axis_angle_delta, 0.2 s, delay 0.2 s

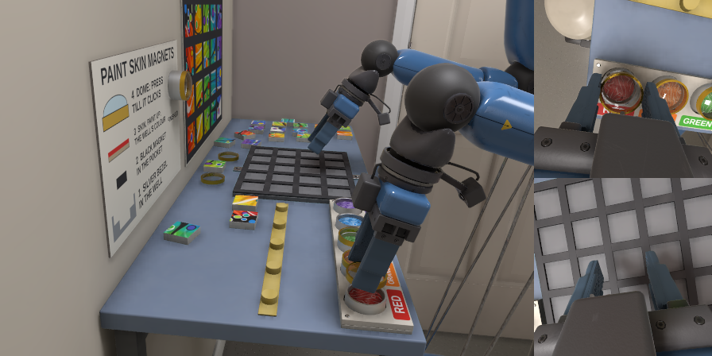R 435 -228 75, 52 -5 -85, -10 -100 0, 53. L 428 253 58, 25 -3 -97, -10 -99 0, 50. Base. Camera 568 732 362, -3 -93 -36, -100 1 4

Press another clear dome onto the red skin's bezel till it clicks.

right position: 0.0 0.0 0.0
left position: -0.3 0.1 -0.6; rotation: 0.46 0.89 0.04 0.2; gripper: 4.0
base: 0.0 0.0 0.0
